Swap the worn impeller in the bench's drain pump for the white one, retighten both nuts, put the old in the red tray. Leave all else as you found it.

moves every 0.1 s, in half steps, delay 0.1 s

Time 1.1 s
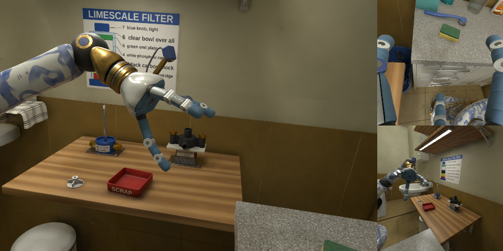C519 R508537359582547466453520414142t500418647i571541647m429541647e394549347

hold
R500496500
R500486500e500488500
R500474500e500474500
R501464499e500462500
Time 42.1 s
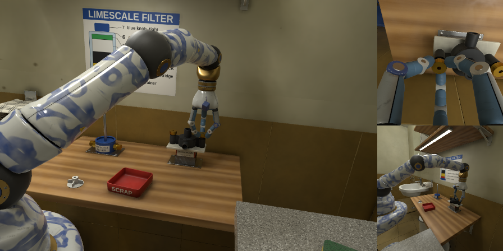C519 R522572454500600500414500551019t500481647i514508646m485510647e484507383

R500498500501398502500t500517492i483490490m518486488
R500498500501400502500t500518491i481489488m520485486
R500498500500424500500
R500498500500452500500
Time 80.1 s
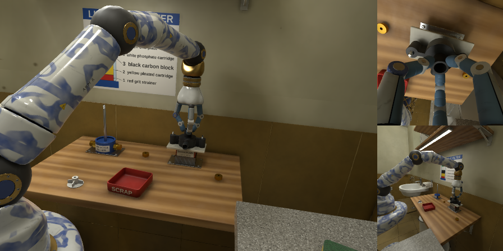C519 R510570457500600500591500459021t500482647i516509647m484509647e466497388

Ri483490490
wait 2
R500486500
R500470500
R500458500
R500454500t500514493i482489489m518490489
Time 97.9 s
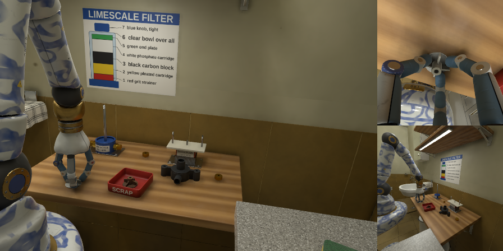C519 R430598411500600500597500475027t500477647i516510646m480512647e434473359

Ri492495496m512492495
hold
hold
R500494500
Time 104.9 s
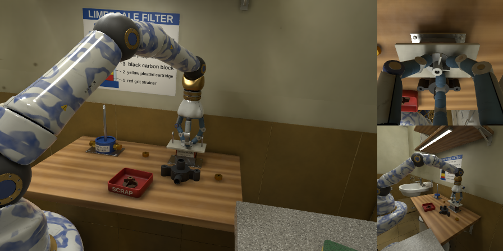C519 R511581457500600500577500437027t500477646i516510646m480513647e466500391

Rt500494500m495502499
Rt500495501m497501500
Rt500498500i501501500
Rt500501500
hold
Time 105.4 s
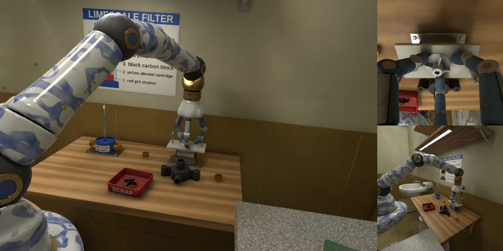C519 R511582457500600500577500437040t500472646i524514646m476514646e466500391

hold
R500498500
R500496500
R500484500
R500468500
R499444494498496501500
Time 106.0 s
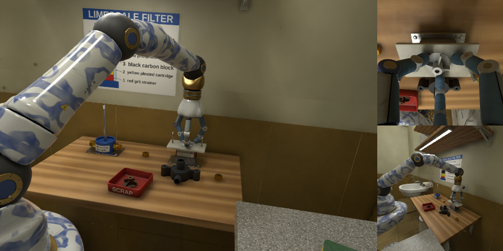C519 R511579457500600500577500437040t500472646i524514646m476514646e466499391

R498426485498492501500
R493436465500488500500
R489462443500484500500
R486500427498482501500
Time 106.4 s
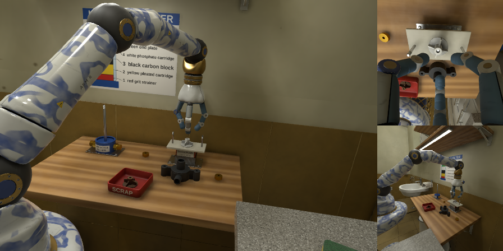C519 R509566452500600500582500443040t500472646i524514646m476514646e463491384

R485534418498482501500
R486550422498482501500
R487552433500482500500
R492544451500486500500
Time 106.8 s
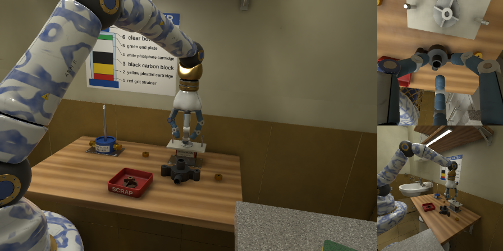C519 R507572437500600500588500453040t500472646i524514646m475514646e460485375

R494530471498492501500
R498514485
R500504496
R500500500
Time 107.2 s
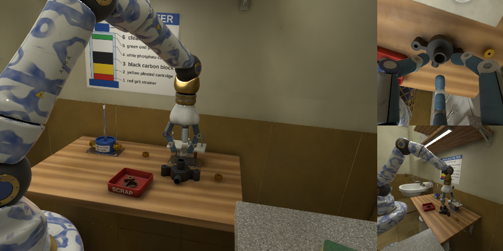C519 R505579429500600499591500459040t500472646i524514646m475514646e459483372

hold
R500502500
R500516500
R498532501502500499500
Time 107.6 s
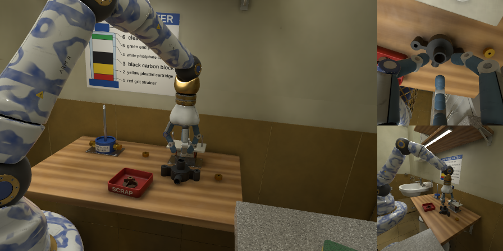C519 R505580429500600499591500459040t500472646i524514646m475514646e460483373

R498536501
R500530500
R500518500
hold
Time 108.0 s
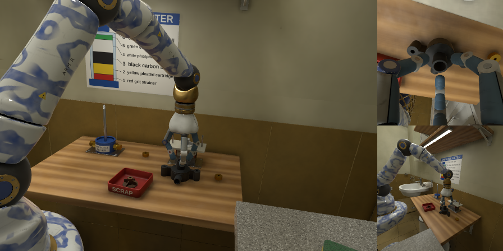C519 R505587430500600500591500459040t500472646i524514646m475514646e461484374

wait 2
Rt500501500i498499500m501499500
Rt500507500i494496500m506497500
Rt500511500i490494500m510495500
Rt500511500i490494500m510495500
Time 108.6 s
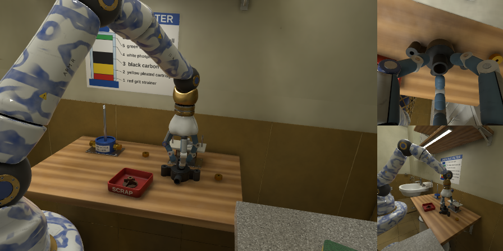C519 R505587429500600500591500459033t500476646i521512647m478512646e461484374

Rt500501499i497498499m502499499
Rt500505497i492495495m508495495
Rt500513493i483490489m517490489
Rt500518491i478488486m522487486
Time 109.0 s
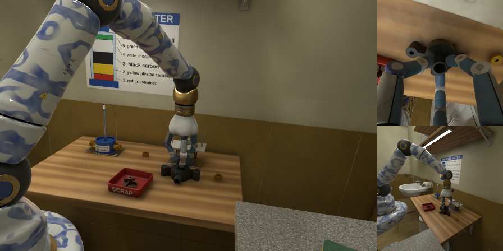C519 R505587430500600500591500459022t500481646i516508646m483510646e461484374

Ri479489487m521488487
hold
hold
hold
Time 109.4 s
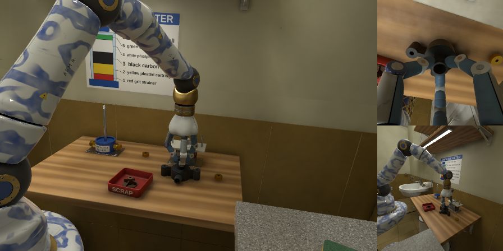C519 R505587430500600500591500459020t500482645i515508645m484510645e461484374

R500482500m520488488
R501460502
R502434511
R504414521e494492487
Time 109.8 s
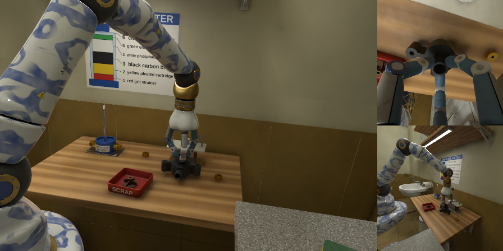C519 R505581430500600500591500459020t500482645i515508645m483510645e460483373

R507406538
R510410555
R509426569
R510442574
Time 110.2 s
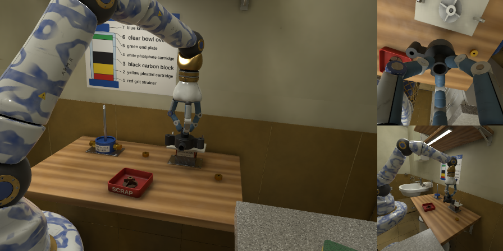C519 R507560441500600500591500459020t500482645i515508645m483510645e460485376

R511460573
R510476567
R508496551
R505512535
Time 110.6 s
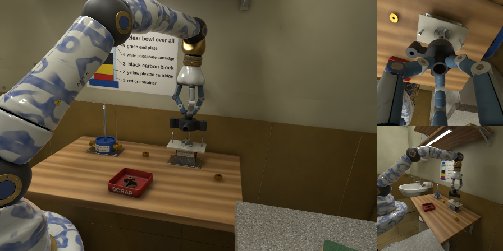C519 R509554455500600500591500459020t500482645i515508645m483510645e465495387

R503520517
R500520504
R500512500
hold
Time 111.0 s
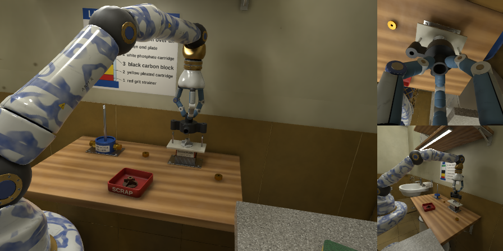C519 R509558457500600500591500459020t500482645i515508645m483510645e465497389

R500500500
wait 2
R501500502
R503502501
R503506501
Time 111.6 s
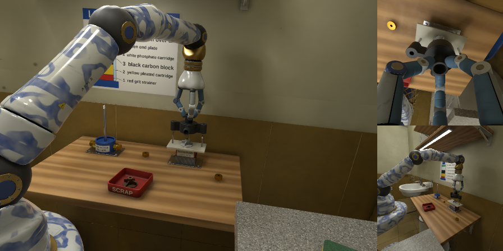C519 R510558457500600500591500459020t500482645i515508645m483510645e465497389

R501508502
R500510500
R499510498
R499510498
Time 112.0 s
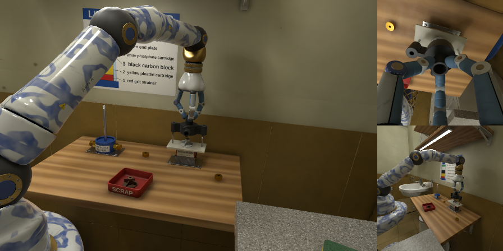C519 R510560457500600500591500459020t500482645i515509645m483510645e466498389

R500512500
R501510502
R500510500
R500510500
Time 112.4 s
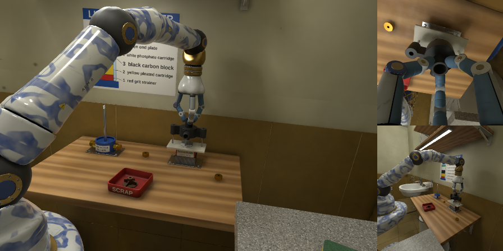C519 R510562457500600500591500459020t500482645i515509645m483510645e466498389

R500510500
R500510500i480488487m520487488
R500510500
R500510500
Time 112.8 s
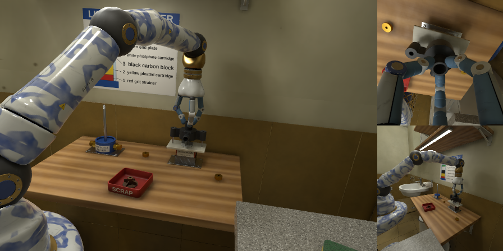C519 R510565457500600500591500459020t500482645i515508645m483509645e466498389

R500510500
R500510500
R500510500
R500510500
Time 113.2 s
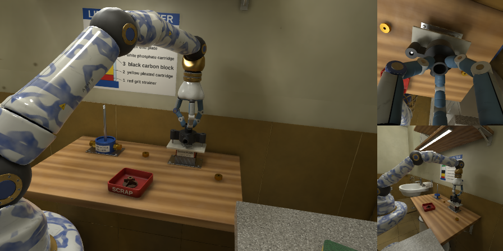C519 R510567457500600500591500459020t500482645i515508645m483509645e466498389

R500510500
R500510500
R500512500
R500510500
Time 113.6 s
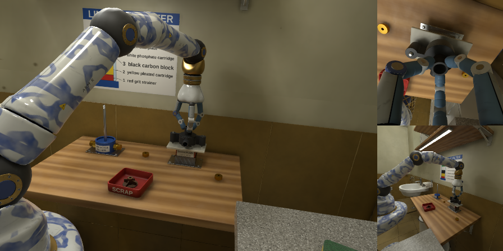C519 R510569457500600500591500459020t500482645i515508645m483509645e466498389

R500508500
R500506500
hold
hold
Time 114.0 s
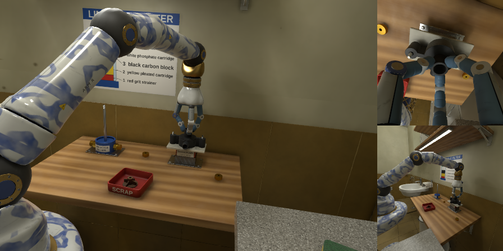C519 R510571457500600500591500459020t500482645i515508645m483509645e466498390

R500500500
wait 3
Rt500510495i488493494m512492494
Rt500502499i498499499m502498499
Rt500499500i501500500m499500500
Rt500499500i501501500m499501500
Rt500498500i501501500m499501500
Rt500498500i502501500m498501500
Rt500497500
Rt500498500
Rt500498500i503502500
Rt500498501i503502501m499501501
R500494500t500498501i503502501m498501501
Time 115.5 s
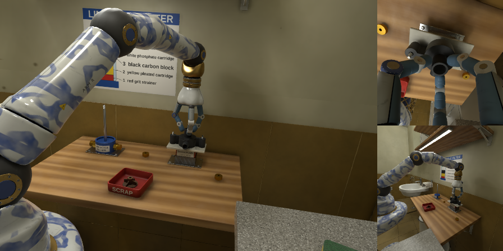C519 R510571457500600500591500459030t500477646i519511646m480511646e466498390

R500478500t500498501
R507462496500494500500
R517448485500486500500i501501500
R533452466500476500500
